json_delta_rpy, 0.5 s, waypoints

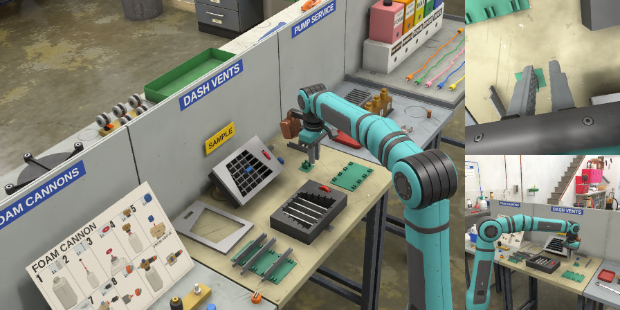R 704 -186 83, 0 1 -100, -23 97 1, 16. Camera -452 914 1234, 68 -46 -58, -60 -79 -8

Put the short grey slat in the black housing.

{"arm": {"position": {"x": 136.3, "y": -74.2, "z": -15.3}, "rotation": {"roll": -0.4, "pitch": 0.0, "yaw": 0.5}}}
